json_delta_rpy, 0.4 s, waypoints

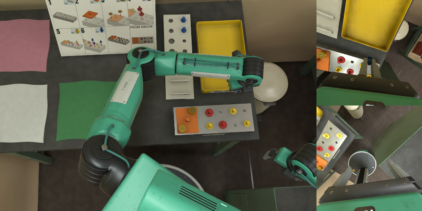R 398 -216 1094, 0 0 -100, 0 -100 0, 110. L 595 41 975, 0 -1 -100, 72 -70 1, 12. Base. Camera 88 72 2221, 21 15 -97, 57 -82 0

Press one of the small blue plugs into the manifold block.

{"right": {"position": {"x": 0.0, "y": -0.4, "z": -0.1}, "rotation": {"roll": 0.0, "pitch": -0.1, "yaw": 0.0}}, "left": {"position": {"x": -30.6, "y": -70.3, "z": -10.4}, "rotation": {"roll": 0.1, "pitch": 0.1, "yaw": -2.3}, "grip": 0.00}, "base": {"forward": 0.2, "left": 0.1, "turn_left": 0.0}}
